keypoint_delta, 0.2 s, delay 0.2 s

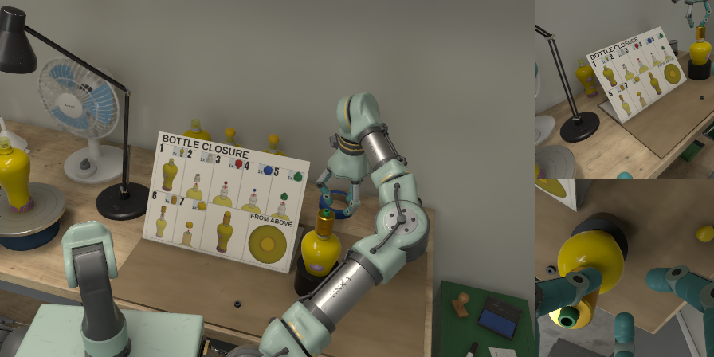R 218 753 944, 0 100 -1, 97 0 -22, 42, tips 0 -29 146, 25 14 146, -25 14 146. L -544 662 771, 78 8 62, 60 -32 -73, 142, tips 0 82 147, 71 -41 147, -71 -41 147. Base. Camera 1016, 3 59 81, 100 -6 0

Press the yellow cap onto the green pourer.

R583566532502501509504499487t500499501i502501501m499501501 L501500500500500500500499500 B500500500
